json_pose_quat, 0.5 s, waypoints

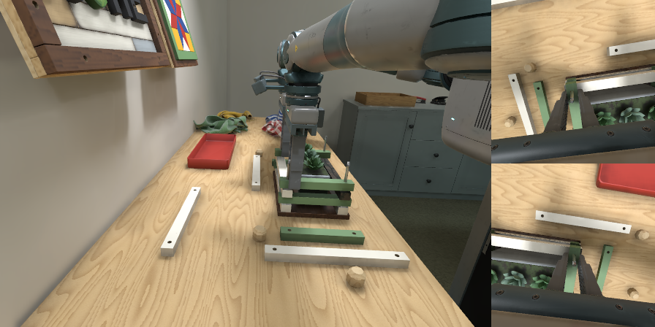R 547 -112 882, 0 0 -100, -1 -100 0, 21. L 550 98 882, 0 0 -100, -2 -100 0, 21. Base. Camera 644 652 1127, 2 -94 -35, -100 -3 3
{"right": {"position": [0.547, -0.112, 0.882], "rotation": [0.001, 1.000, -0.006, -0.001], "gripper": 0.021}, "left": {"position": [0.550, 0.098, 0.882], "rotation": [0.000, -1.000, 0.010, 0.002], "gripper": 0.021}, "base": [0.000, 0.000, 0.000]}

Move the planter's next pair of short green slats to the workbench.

{"right": {"position": [0.547, -0.112, 0.955], "gripper": 0.012}, "left": {"position": [0.550, 0.099, 0.956], "rotation": [0.000, -1.000, 0.010, 0.001], "gripper": 0.012}}
